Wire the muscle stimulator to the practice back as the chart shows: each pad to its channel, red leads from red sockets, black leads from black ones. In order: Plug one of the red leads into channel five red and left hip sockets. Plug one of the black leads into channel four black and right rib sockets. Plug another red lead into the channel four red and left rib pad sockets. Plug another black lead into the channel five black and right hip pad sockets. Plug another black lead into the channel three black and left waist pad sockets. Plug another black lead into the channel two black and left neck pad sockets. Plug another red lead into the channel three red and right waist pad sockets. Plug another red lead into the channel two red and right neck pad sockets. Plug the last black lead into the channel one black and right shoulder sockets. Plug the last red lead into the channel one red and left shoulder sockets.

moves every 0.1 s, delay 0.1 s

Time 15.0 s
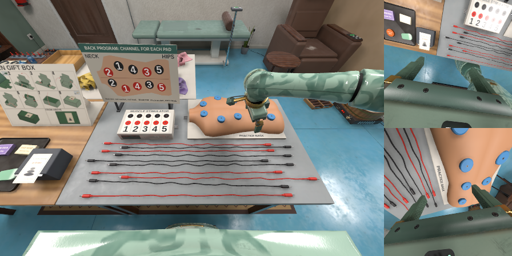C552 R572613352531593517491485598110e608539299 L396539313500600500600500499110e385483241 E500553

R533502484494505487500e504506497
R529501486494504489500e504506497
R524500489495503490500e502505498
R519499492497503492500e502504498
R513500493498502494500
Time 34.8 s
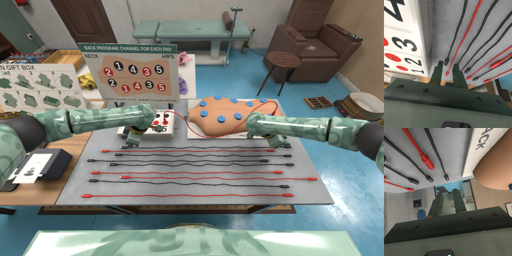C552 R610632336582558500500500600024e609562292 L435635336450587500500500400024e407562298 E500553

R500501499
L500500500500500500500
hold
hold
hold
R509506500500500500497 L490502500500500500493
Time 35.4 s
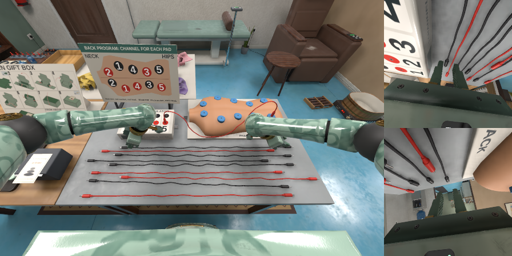C552 R610632336582557501500500600024e608563292 L435636336450587500500500400024e407563298 E500553

R519513501 L480505501
R521518501500501500500 L477510501
R518519501 L481514501
R511515500 L489513502500501500500
R503509500 L496509502
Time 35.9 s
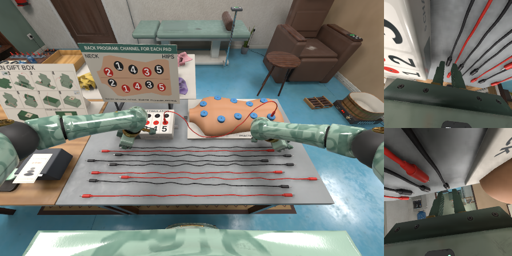C552 R619640336582557499501500600021e609566290 L426641337450587500500499400017e403564294 E500553

R500506500 L500506501
R499505499 L500504500
R500505499 L500504500
R500505500 L501504500
hold
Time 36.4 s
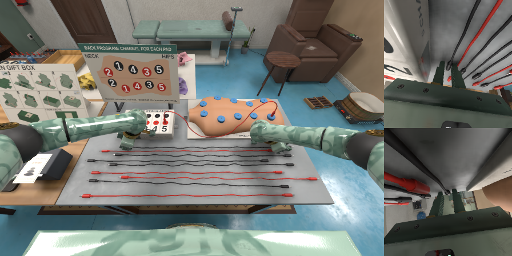C552 R619644337582557500500500600021e607569290 L426644338450587500499500400017e404567294 E500553

hold
hold
R500503499499500501479 L500502499500500500483
hold
R500503499
L500502500
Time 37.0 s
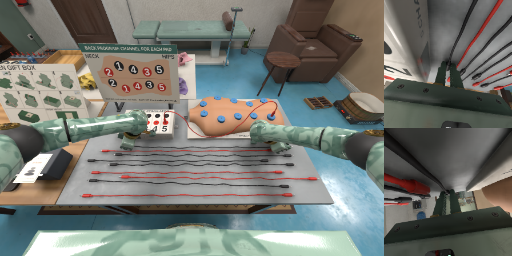C552 R619644337582557500500500600010e607569291 L426645338450587501499500400011e404567294 E500553

hold
hold
R497493502500500501500 L503491503500499499500
R493482507501501502500 L506480506501498497500
R489467512504504506500 L508471509505496493500
R486460514506507510500 L508468509507493489500
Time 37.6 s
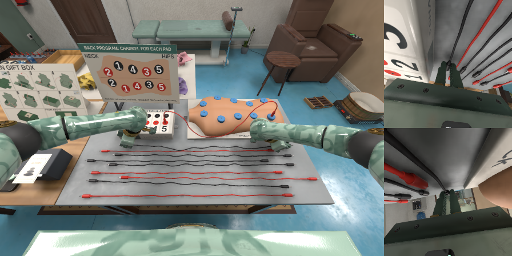C553 R618640338581558500501499600010e608567290 L427640339452588500501501400011e403564294 E500553

R486458515507508513500 L508467509508491487500
R487460515508509513500e511473502 L507469509508491487500
R488461515509509513500 L507470509509491487500
R487461514508509514500 L507470509509491486500
R486461515508509514500 L508470510509491486500
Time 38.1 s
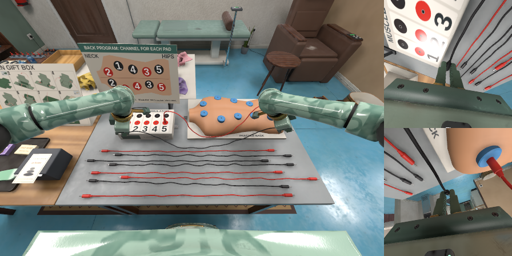C552 R610617347564577499518486597010e615551292 L432622344474596510519515403011e392555290 E500553

R485463517509509514500 L509471510508491486500
R484467519509509514500 L510473512508492486500
R482469520509509514500 L511474513509492486500
R479472522509509514500 L512476513509491487500
R477475523508509514500 L513477514509491487500
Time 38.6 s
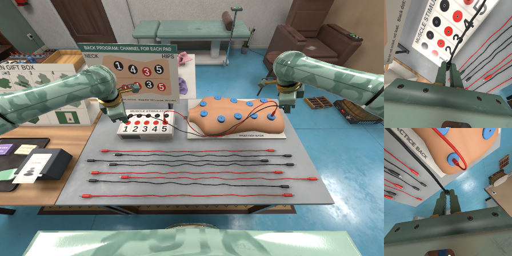C552 R602600356544590503537478590010e615544293 L437608350495598522538522410011e388551287 E500553

R476480525509509514500 L514480516509492486500
R475485526509509514500 L515483517509492486500
R474489526509508514500 L517486517509491486500
R474493526509508513500 L518488518509491486500
R474496527510509513500 L518492518509492487500
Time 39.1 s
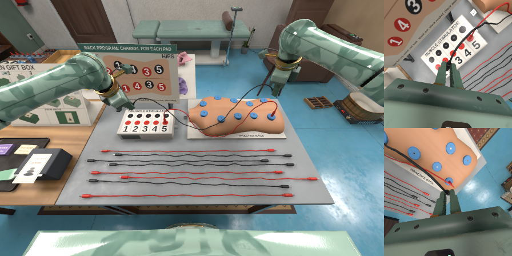C552 R588590370520597513558478579010e609541298 L445598359515591538558523422011e387551286 E500553

R473498527510509514500 L518496518510492487500
R474499526510508514500 L518499518510491486500e503509500
R474500526510509514500 L518501518509491486500
R474501526509509514500 L517505516509492487500
R474504526509509514500 L516509516510491487500
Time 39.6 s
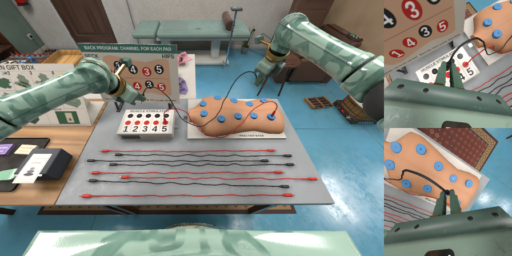C552 R574588384499596528575482564010e601543303 L454595369529578555575518436010e389556286 E500553

R475510524510508514500 L514514513510491487500
R479518521510508513500 L511519510509492487500
R485529515510509513500 L507525506509492486500
R491536508509509513500 L503528502509492487500
R497538503507506510500 L500530498507493490500
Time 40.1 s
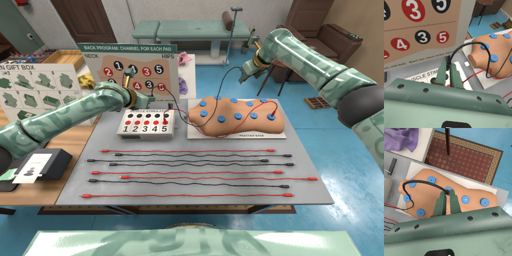C552 R562596397481587545587494548010e596551304 L461604376536560572587506451010e392569283 E500553

R500536499504503506500 L499531497505495494500
R501528498 L499526498503498497500
R500520499 L500519499
R499511499 L500511499
R500506499 L500505499
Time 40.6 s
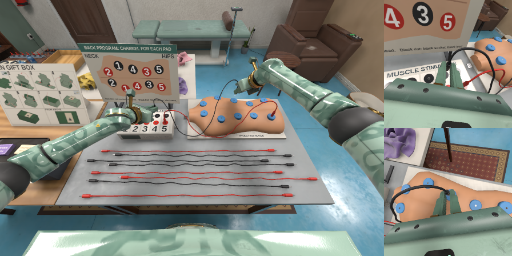C552 R562612398475582552590500543010e596561301 L461618376537550579591500458010e396581276 E500553

R501502499 L500501499
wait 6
L500499500
hold
hold
hold
R501503500 L499503500
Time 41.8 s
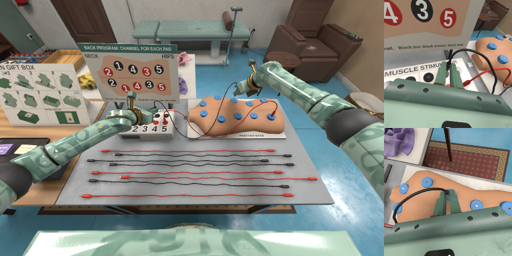C552 R562614398476582551590500543010e596562300 L461619376537550578591500458010e396581276 E500553

R501507500 L499507501
R500509500e498501500 L500509501
R501509499e499501500 L501508500
R501509499 L500509499
R500509499 L500508499
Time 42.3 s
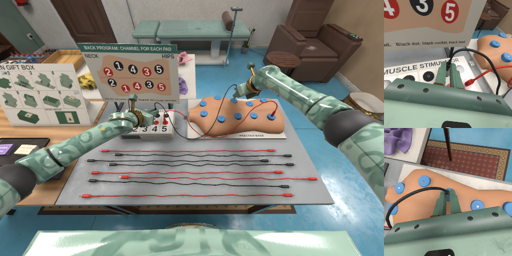C552 R562618398476582551590500543010e595563301 L461623376537550578591500458010e397583276 E500553

R499505500 L500505499
hold
R500503500500500500500 L500503500
hold
hold
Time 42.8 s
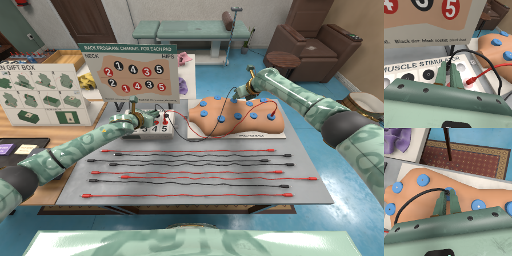C552 R562619398476582552590500543010e594564301 L461625376537549579591500458010e398584276 E500553

R500503500 L500503500
R500509500 L500508500
R500515500 L500514500
R500514500 L500513500
R499513500 L500513500
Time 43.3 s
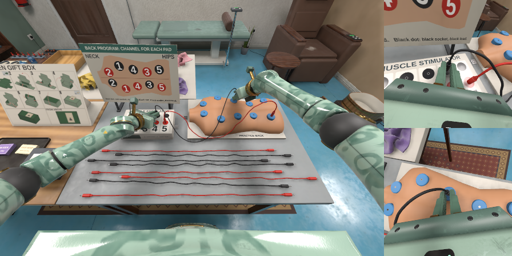C552 R562621399475581553591500543010e594565301 L461626377537548580591500458010e399585276 E500553

R499508500 L500508500
R500503500 L500502500
R500500500 L500499500
R500498500 L500497500
R500499500 L500498500
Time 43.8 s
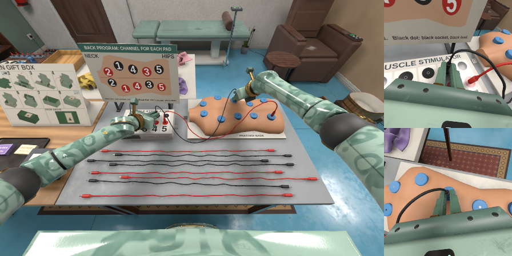C552 R562622398475582552590500543010e594565300 L461627376537550579591500458010e399585275 E500553

R500500500 L500499499
hold
hold
R500501499500500500514 L500500499500500500514
hold
R500500500
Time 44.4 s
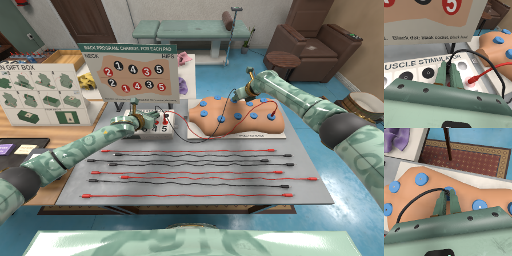C552 R562622398476582552590500543018e593565300 L461627376537550579591500458010e399585275 E500553

hold
R501494497 L498495495
R503485492 L494487486
R506473487 L489477476499500501500
R509463482 L484469468499501502500
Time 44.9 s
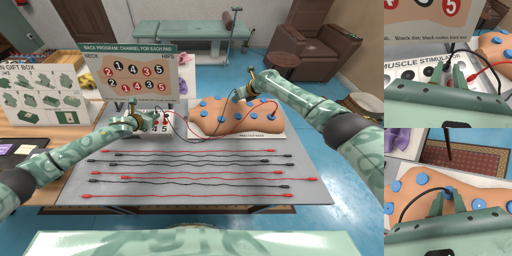C553 R563619396476582552590500543024e596564299 L460625373537550578591500458024e396584273 E500553

R510461480498498497500 L485470468497502505500
R509465482495495493500 L489476476493504510500
R508472484493493489500e507476504 L492481482490506514500
R507479484491492488500 L492484484489507516500
R508484481491492487500 L492485484489507516500
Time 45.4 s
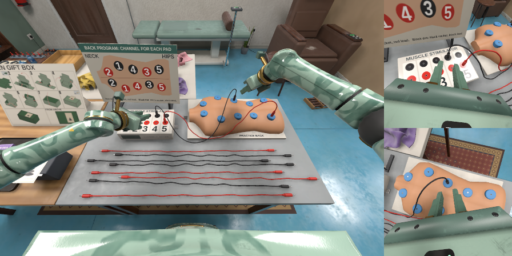C552 R567601387481587546588494548024e608555296 L453611359533562572588509453024e383571269 E500553

R509488478491491487500 L493485484489507516500e496476513
R510492477491491487500 L492486484489507516500
R510495477491492487500 L489487485489507516500
R509498476492492487500 L487490485489506516500
R509500475492492487500 L485492486490506516500
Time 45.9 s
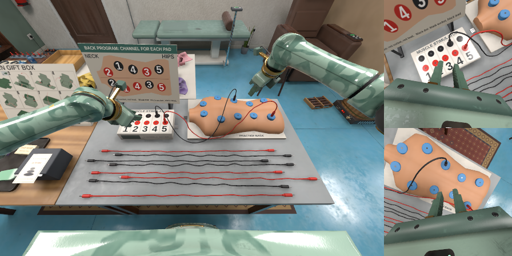C552 R572596376497595530576483562024e609547297 L448604350519582554576523439024e381560275 E500553

R510501475491492487500 L483494487489507516500
R510502476491492487500 L481496488489507516500
R509503477491492487500 L481499489489506516500
R509505476491492487500 L480501490489506516500
R509508477491492487500 L480503490489506516500
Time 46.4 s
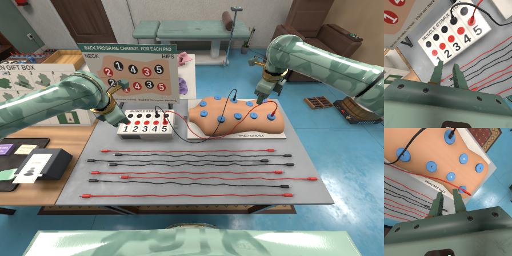C552 R577597363516597517561477575024e611544296 L439602343499593537560530426024e382553279 E500553

R509511478491492487500 L480505491490506516500
R508512479491492487500 L481507492490507516500
R507514480491492487500 L482510492489507516500
R507516481492492487500 L484512492490506516500
R507518482492492487500 L485515492490506516500
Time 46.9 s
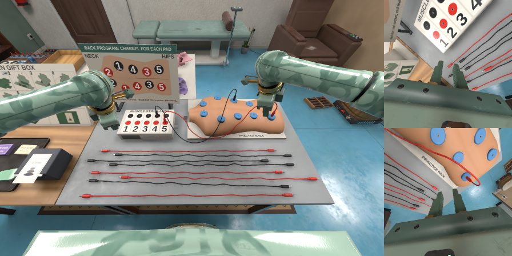C552 R581603352538593506543477587024e610544297 L428606339475594521541530414024e385552283 E500553

R506519484492492487500 L486516493490506516500
R505520485492492488500 L488517494490506516500
R505521486492492488500 L489518494490506516500
R505521487492492487500 L490518495490506516500
R504521488492492487500 L490518495490507516500
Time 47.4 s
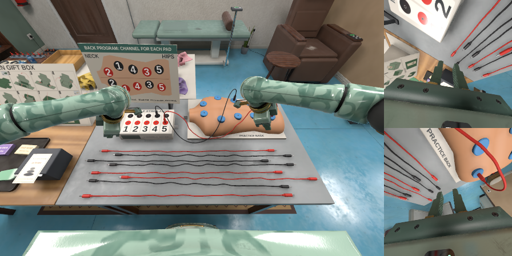C552 R585614343558582500524483595024e606548299 L421615335449586508522522405024e391554289 E500553

R504522489492492487500 L490519495490507516500
R504522489492492488500 L491519495491506515500
R504522489492492488500 L493519495491506515500
R504521489493493489500 L493519496491506514500
R503522488495494491500 L492520496492505512500
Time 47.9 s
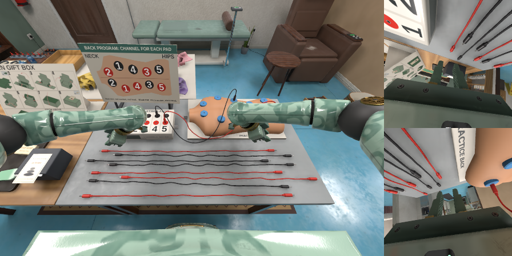C552 R587626337576565498507495600024e597556302 L416626333427568501506508400024e401560295 E500553

R503519490497496494500 L493518495495504508500
R503514492498498497500 L494514496498502504500
R501509495 L496510497
hold
R500500499 L500501500500500500500
